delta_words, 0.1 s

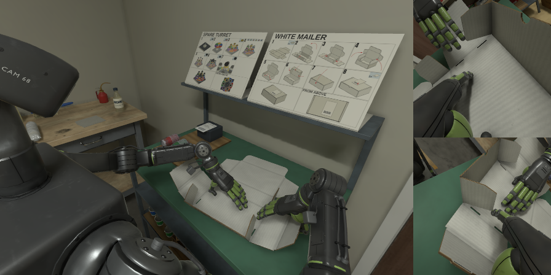R 252 567 422, 22 97 -9, -78 23 59, 96, tips 17 17 107, 26 140 101, 4 149 106, -17 142 101, -37 122 87. L 52 624 609, -3 100 5, -82 -5 58, 96, tips 16 -18 106, 26 -140 100, 4 -151 103, -17 -142 101, -37 -121 87. Base. Camera 1501, -1 48 88, 100 1 0

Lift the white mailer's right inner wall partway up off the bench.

R left 11 up 25 away 11 tipnear 3 tipright 5 close 1t500501500i500500500m500500500r500500500l500500500 L left 3 down 19 tipleft 2t500500500m498510509r500500501 B500500500
